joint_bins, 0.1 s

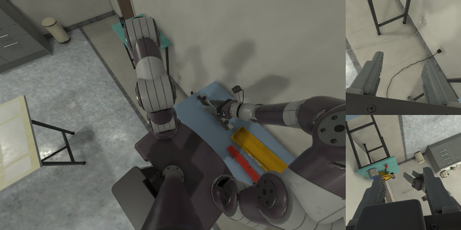R joints -26 15 14 127 87 47 50, 300 111 386, -10 76 -64, -97 7 24, 58. L joints 61 4 56 94 -36 -16 -158, 314 571 294, 45 46 -77, 70 -71 -2, 58. Torso joints 883. Base. Camera -20 44 913, 26 27 -93, 73 -69 0

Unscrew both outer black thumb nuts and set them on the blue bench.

129 134 123 123 110 127 149 157 116 136 115 128 127 142 138 157 128 128 128 128
